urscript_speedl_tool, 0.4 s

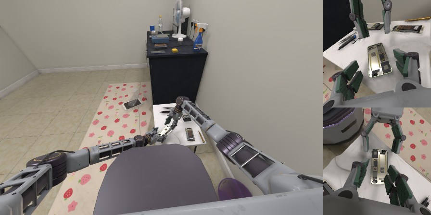R 54 708 528, -38 90 -23, -52 0 85, 52. L -17 758 484, 61 50 61, 71 1 -71, 90. Camera 793, -1 69 72, 100 2 0

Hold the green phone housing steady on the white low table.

speedl(in_tool([-0.027, -0.002, -0.055, 0.00, 0.00, 0.01]), a=5) # right
rq_move(118) # right
speedl(in_tool([0.060, -0.002, -0.117, 0.00, 0.00, 0.00]), a=5) # left
rq_move(50) # left
